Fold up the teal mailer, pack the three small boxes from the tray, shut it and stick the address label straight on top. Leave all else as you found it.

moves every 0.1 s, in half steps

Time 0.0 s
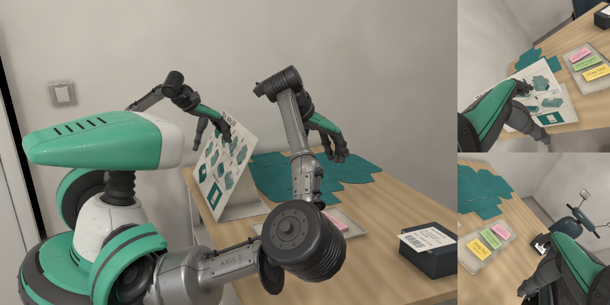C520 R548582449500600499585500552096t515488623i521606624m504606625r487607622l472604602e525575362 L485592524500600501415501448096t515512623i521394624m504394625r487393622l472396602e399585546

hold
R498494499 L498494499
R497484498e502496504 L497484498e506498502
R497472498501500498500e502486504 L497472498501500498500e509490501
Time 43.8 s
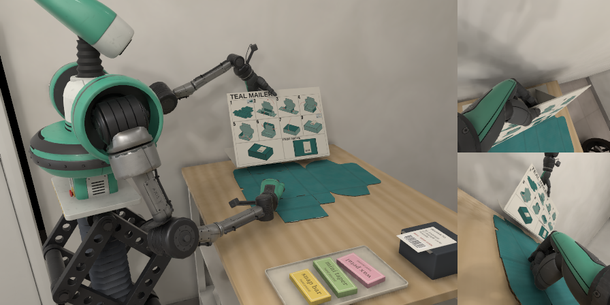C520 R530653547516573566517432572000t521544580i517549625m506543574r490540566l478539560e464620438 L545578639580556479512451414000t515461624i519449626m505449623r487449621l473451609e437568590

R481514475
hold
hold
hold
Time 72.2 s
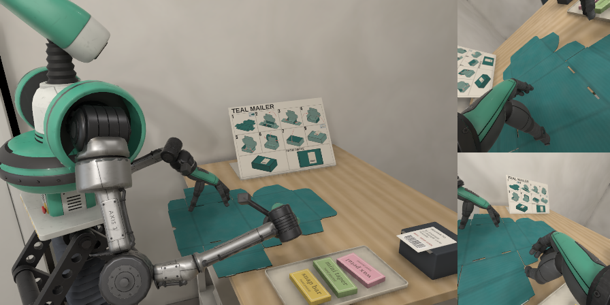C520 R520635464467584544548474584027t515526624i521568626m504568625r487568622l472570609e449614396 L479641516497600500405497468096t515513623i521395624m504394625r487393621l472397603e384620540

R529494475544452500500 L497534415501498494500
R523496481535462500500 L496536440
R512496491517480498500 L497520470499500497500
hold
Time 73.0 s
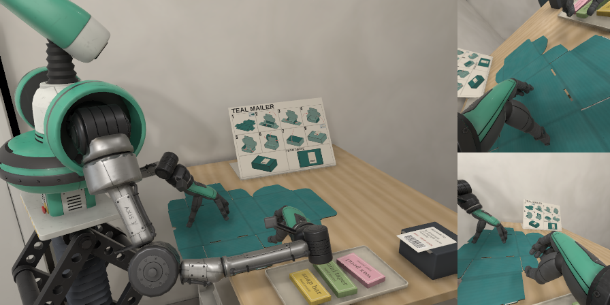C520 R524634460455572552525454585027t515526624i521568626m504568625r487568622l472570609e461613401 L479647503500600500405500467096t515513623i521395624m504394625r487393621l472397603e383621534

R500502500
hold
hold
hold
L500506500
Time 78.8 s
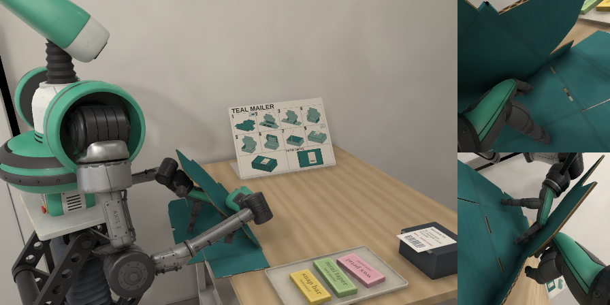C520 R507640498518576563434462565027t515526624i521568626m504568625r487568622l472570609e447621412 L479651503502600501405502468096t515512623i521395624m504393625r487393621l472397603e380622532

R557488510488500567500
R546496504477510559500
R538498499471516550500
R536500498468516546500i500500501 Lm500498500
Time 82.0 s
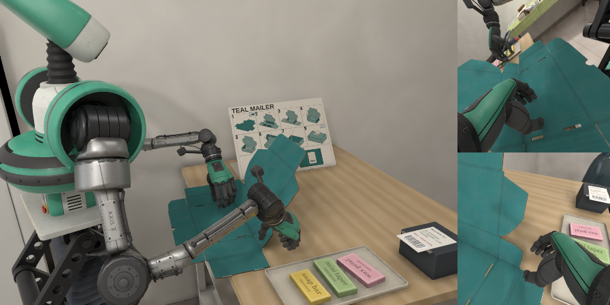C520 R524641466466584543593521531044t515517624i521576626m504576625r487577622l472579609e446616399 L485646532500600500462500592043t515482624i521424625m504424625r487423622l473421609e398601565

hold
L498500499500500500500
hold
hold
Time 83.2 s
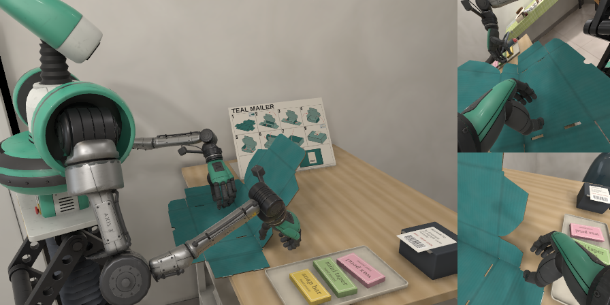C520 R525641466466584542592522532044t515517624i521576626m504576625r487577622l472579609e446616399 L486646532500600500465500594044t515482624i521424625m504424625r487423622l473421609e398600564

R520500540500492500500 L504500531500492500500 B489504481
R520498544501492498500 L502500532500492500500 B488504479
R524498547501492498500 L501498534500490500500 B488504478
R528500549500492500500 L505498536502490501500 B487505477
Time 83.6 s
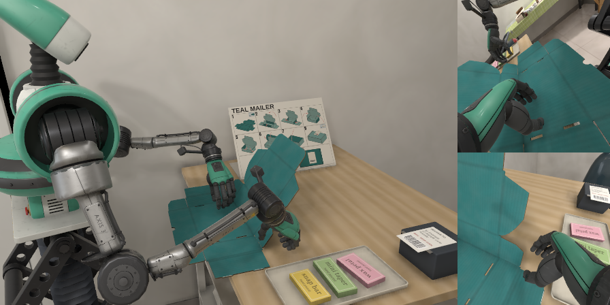C520 R524641466466584542592521532044t515517624i521576626m504576625r487577622l472579609e445616400 L485646533500600500464500593044t515482624i521424625m504424625r487423622l473421609e398600564

R529498553500492500500 L504500539502490501500 B486505477
R527498553500492500500 L505500539500490500500 B486505476
R525498554501490498500 L504500538500490500500 B486504475
R527500551501490498500 L504500538500490500500 B486505475
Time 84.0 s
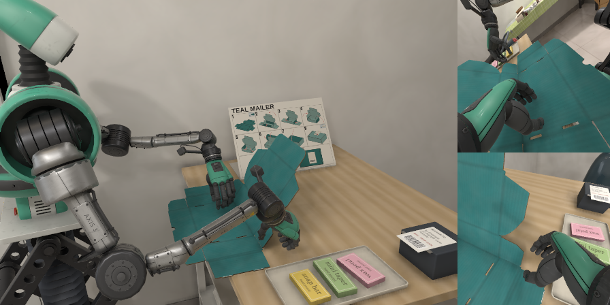C520 R524641466466584542592521532044t515517624i521576626m504576625r487577622l472579609e444614402 L485646532499600500464500593044t515482624i521424625m504424625r487423622l473421609e398599564

R528500551500492500500 L505500538500490500500 B486505476
R528498552500492500500 L504500537501490498500 B487505476
R527498553501490498500 L504500539500492500500 B487504476
R525500548501492498500 L505500537500492500500 B488504477
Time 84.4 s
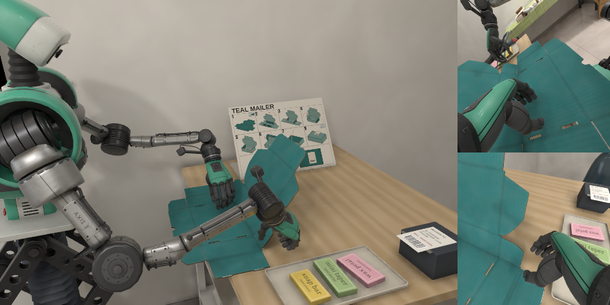C520 R524641466466584542592521532044t515517624i521576626m504576625r487577622l472579609e442612405 L485646533500600500464500593044t515482624i521424625m504424625r487423622l473421609e397598565

R522500544500492500500 L505500533500492500500 B488504479
R522500541500494500500 L505500528500492500500 B489504481
R521498539500494500500 L503500528500492500500 B490504482
R519498533500494498500 L502498525500494500500 B491503484
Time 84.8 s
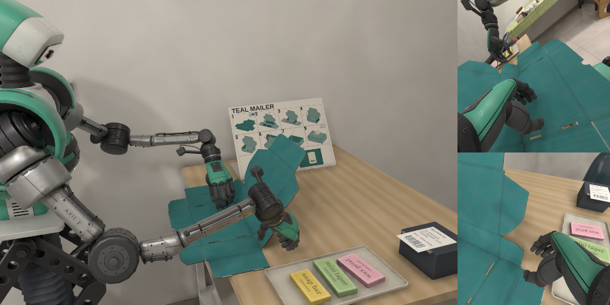C520 R524641466466584543592522532044t515517624i521576626m504576625r487577622l472579609e440608407 L485646532500600500464500593044t515482624i521424625m504424625r487423622l473421609e397597565

R516500528500494498500 L503500521500494500500 B492503486
R513500523500496500500 L502500517 B493502489
R510500519500498500500 L501500515502496500500 B495502491
R507500514500498500500 L502500511 B496501493
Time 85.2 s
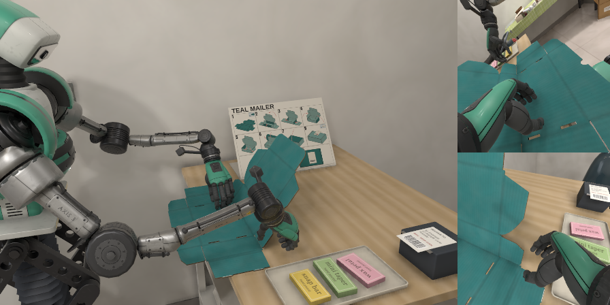C520 R523641466466584543592521532044t515517624i521576626m504576625r487577622l472579609e439606409 L484646533500600500464499593044t515482624i521424625m504424625r487423622l473421609e397597565

R504500509 L501500506500498500500 B498501495
hold
hold
hold
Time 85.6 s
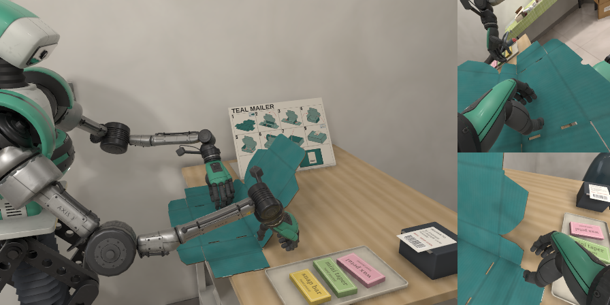C520 R524641466466584543592522532044t515517624i521576626m504576625r487577622l472579609e439605409 L484646532500600500464500593044t515482624i521424625m504424625r487423622l473421609e397596565

L500498500
hold
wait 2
E505500
E516500
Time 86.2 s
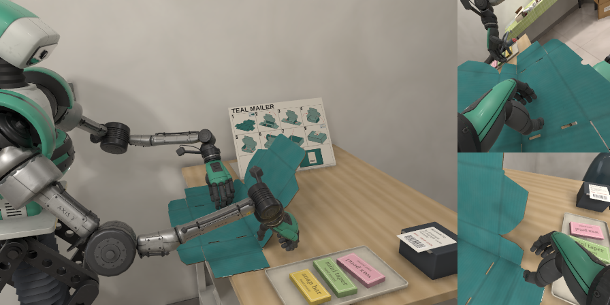C520 R524641466466584543592521532044t515517624i521576626m504576625r487577622l472579609e439606409 L484646532500600500464500593044t515482624i521424625m504424625r487423622l473421609e397596565

E526500
E524500
hold
hold
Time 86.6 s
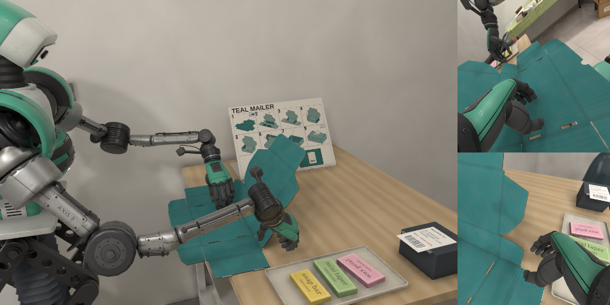C520 R524641466466584543592521532044t515517624i521576626m504576625r487577622l472579609e439606409 L484646532500600500464500593044t515482624i521424625m504424625r487423622l473421609e397596565

hold
hold
hold
hold
R494506521 L501510498
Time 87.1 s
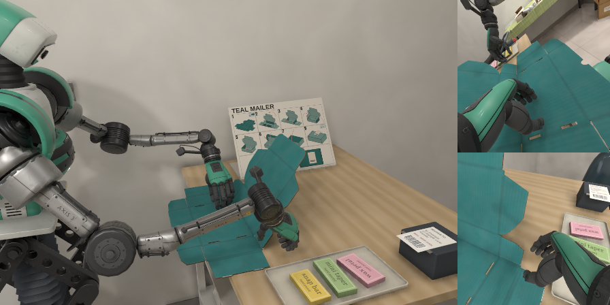C520 R524641466466584543592521532044t515517624i521576626m504576625r487577622l472579609e439606409 L484646532500600500464500593044t515482624i521424625m504424625r487423622l473421609e397596565

R487514544498502499500 L503518497500502500500
R481518557 L503524497
R481514551499504498500 L505522497
R471498527499504498500 L503524497500502500500
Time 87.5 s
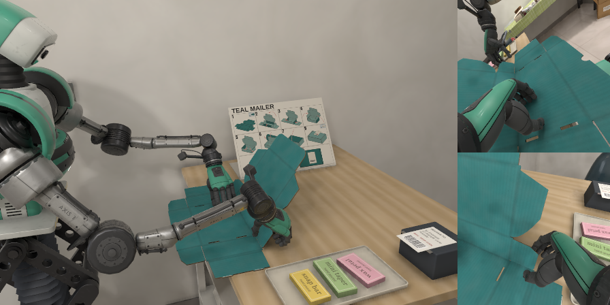C520 R520644477468585543593521530044t515517624i521576626m504576625r487577622l472579609e437607413 L485650532500600500465500594045t516484624i521424625m504424625r487423622l473421609e398597563

R458482502497504495500 L503524497
R445476494498504493500 L499526498500502500500
R441480503497504491500 L498526499
R439486522493510489500 Lt498493500i500502500m500500501
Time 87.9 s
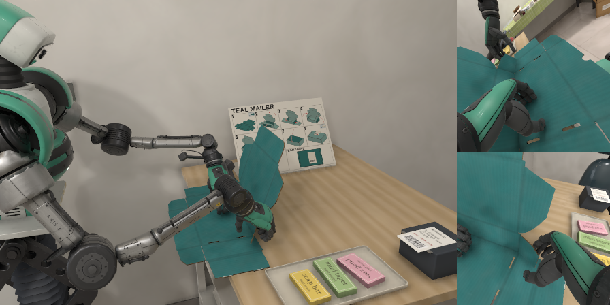C520 R510639476474587542595516526045t515517624i521578626m504576625r487577622l472579609e428613409 L486650531500600501466499594046t517486624i521425625m504424625r487423622l473421609e399597562

R441492539489516488500 L498526501t499488499i500504500m500501500
R446498555483522487500i500497499e462520516 Lt499487499
R453506567479528486500e484510520 Lm500501500
R469514576478530481500e506498523 Lt499488499
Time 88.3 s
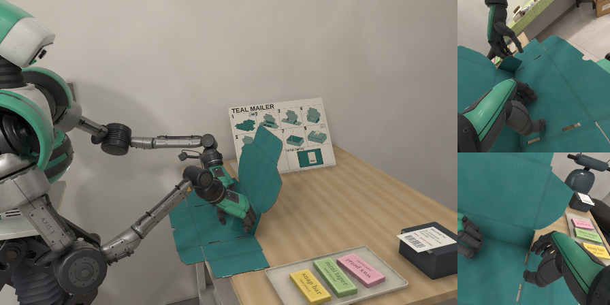C520 R498639487491594534600507506044t515517624i521576625m504576625r487577622l472579609e420617411 L486650531500600501466499594046t517486624i521425625m504425625r487423622l473421609e399597562

R487522580480530477500e523492530
R504528572484528477500e533486537 Lt499489499i500503500
R511534562487526480500i501500501e534482539 Lt498490499
R519532547490520485500e525484541 Li500502500
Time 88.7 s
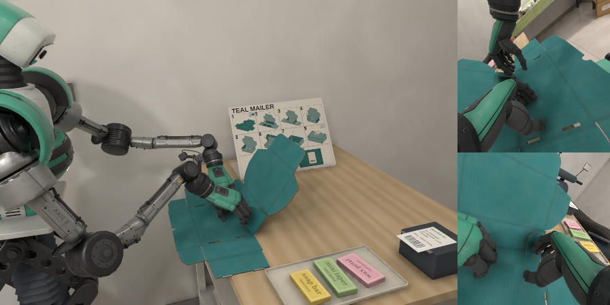C520 R498644499510597524599492489044t515517624i521575625m504576625r487577622l472579609e425615418 L486650531500600501466499594045t517486624i521425625m504426625r487423622l473421609e399597562

R523530534495512490500 Lt498491500
R519522520i500501500
R514512508 Lt498492500
R510504503500500500500
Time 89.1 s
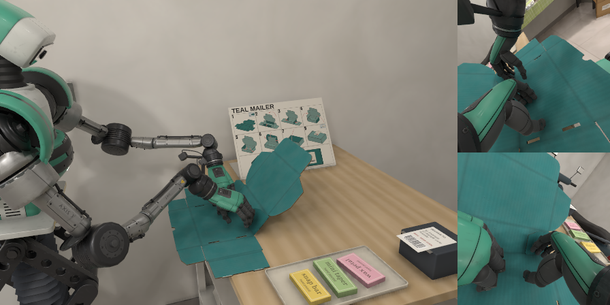C520 R502648504516596521598487484043t515517624i521575625m504576625r487577622l472579609e427613423 L486650531500600501466499594045t517486624i521425625m504426625r487423622l473421609e399597562

Lm500499500
Ri500502500 Lt498493499i500501500
R501498496499498502500
R489480474504490507500e507500454
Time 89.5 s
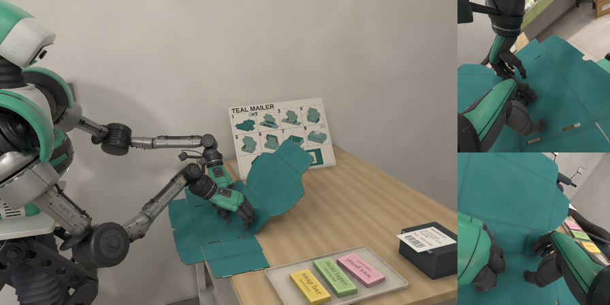C520 R501647503515597521598488485044t515517624i521576625m504576625r487577622l472579609e427613423 L486650531500600501466499594046t517486624i521425625m504425625r487423622l473421609e399597562

R478460448509480517500e507500419 Lt498491499i500502500
R483458422517470528500e503494397 Lt498490500i500503500m500501500
R502466409521462533500
R532478412525460528500 Lt499489499
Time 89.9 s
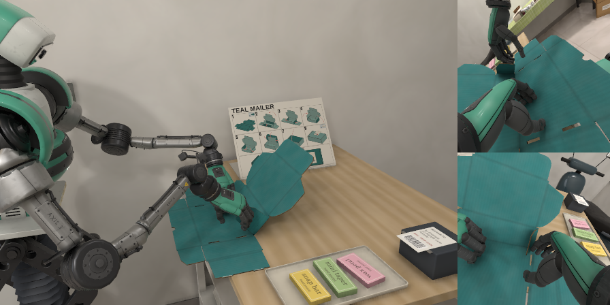C520 R498639488492594533600507506044t515517624i521577625m504576625r487577622l472579609e429612404 L486650531500600501466499594045t517486624i521425625m504426625r487423622l473421609e399597562

R552486424525462522500
R543492452517476513500 Lt498491499i500502500
R522494482
hold
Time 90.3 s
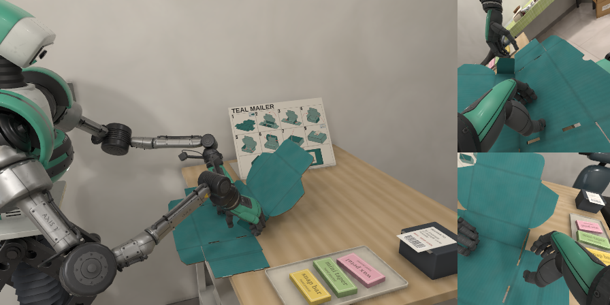C520 R504638480479589540597513521044t515517624i521577625m504576625r487577622l472579609e431608395 L486650531500600501466499594045t517486624i521425625m504426625r487423622l473421609e399597562

Lt498492500i500501500
hold
hold
R506504502
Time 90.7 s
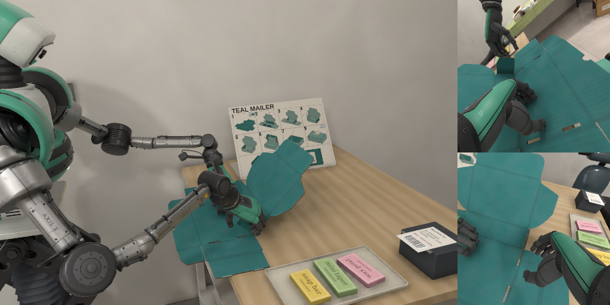C520 R504638480480589540597513521044t515517624i521577625m504576625r487577622l472579609e431608395 L486650531500600501466499594045t517486624i521425625m504426625r487423622l473421609e399597562

Lm500499500
hold
hold
Lt498491499i500502500
Re511486483 Lm500501500
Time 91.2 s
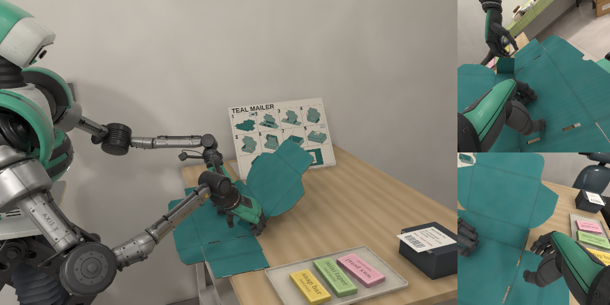C520 R504638480480589540597513521044t515517624i521577625m504576625r487577622l472579609e431608395 L486650531500600501466499594046t517486624i521425625m504425625r487423622l473421609e399597562

R506502502e524470469 Lt498490499
Re529462465
R504502501e526462468
R481500492501498490500e500476452
